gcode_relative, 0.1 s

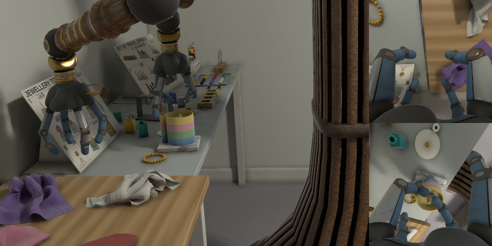R 447 -12 137, 0 0 -100, -91 41 0, 14, tips 0 -17 162, 121 0 175, 0 17 163, -121 0 175. L 682 325 128, -1 -1 -100, -62 79 0, 104, tips 0 62 178, 62 0 179, 0 -62 179, -62 0 178. Base. Camera 173 1621 566, 14 -95 -29, -99 -12 -9

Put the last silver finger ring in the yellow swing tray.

T1 G91 G1 X-3.1 Y6.3 Z-2.2 A0.1 B0.0 C0.7 S0.4
T2 G91 G1 X5.3 Y6.3 Z-1.5 A0.0 B0.0 C0.0 S104.3
